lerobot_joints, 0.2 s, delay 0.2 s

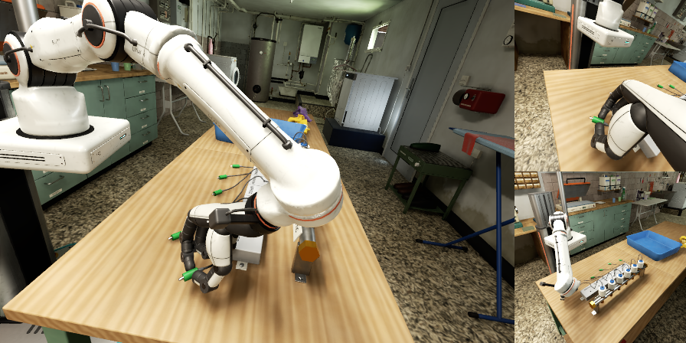R joints 36 70 49 -46 128 161, 490 -368 35, -26 -15 -95, -54 84 1, 0, tips 24 50 154, 26 80 157, 9 63 90, -14 61 81, -32 59 73. Torso joints 501. Base. Camera 538 -714 421, 12 90 -42, 99 -7 12
{"j1.pos": 36.4, "j2.pos": 69.6, "j3.pos": 48.8, "j4.pos": -46.3, "j5.pos": 128.5, "j6.pos": 160.5, "grip.pos": 0, "thumb_x.pos": 24.1, "thumb_y.pos": 49.9, "thumb_z.pos": 154.2, "index_x.pos": 25.8, "index_y.pos": 79.8, "index_z.pos": 156.7, "middle_x.pos": 9.2, "middle_y.pos": 63.5, "middle_z.pos": 90.2, "ring_x.pos": -14.4, "ring_y.pos": 60.8, "ring_z.pos": 80.7, "little_x.pos": -31.6, "little_y.pos": 59.3, "little_z.pos": 73.1, "t1.pos": 501.4, "forward.pos": 0.0, "left.pos": 0.0, "turn_left.pos": 0.0}

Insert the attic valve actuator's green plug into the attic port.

{"j1.pos": 42.9, "j2.pos": 60.8, "j3.pos": 60.6, "j4.pos": -24.0, "j5.pos": 120.9, "j6.pos": 149.4, "grip.pos": 0, "thumb_x.pos": 25.8, "thumb_y.pos": 62.2, "thumb_z.pos": 149.1, "index_x.pos": 27.8, "index_y.pos": 67.8, "index_z.pos": 150.7, "middle_x.pos": 9.3, "middle_y.pos": 63.2, "middle_z.pos": 89.9, "ring_x.pos": -14.8, "ring_y.pos": 60.9, "ring_z.pos": 79.4, "little_x.pos": -30.5, "little_y.pos": 59.3, "little_z.pos": 72.1, "t1.pos": 501.3, "forward.pos": 0.0, "left.pos": 0.0, "turn_left.pos": 0.0}
